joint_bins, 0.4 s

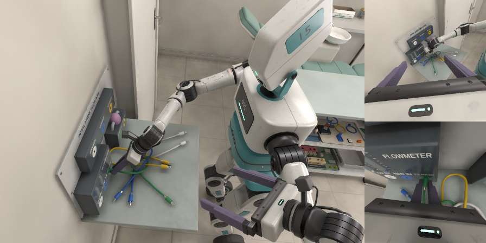R joints 70 -4 -79 61 -145 67 82, 650 93 61, 62 13 -78, -12 -96 -25, 17. L joints -16 72 83 114 -53 98 -16, 308 370 443, 62 -61 -49, -73 -68 -8, 128. Torso joints 361. Base. Camera 482 647 996, -11 -66 -74, -99 6 10

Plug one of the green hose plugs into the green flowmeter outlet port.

128 126 128 123 128 126 126 0 128 128 128 128 128 128 128 255 128 128 128 128
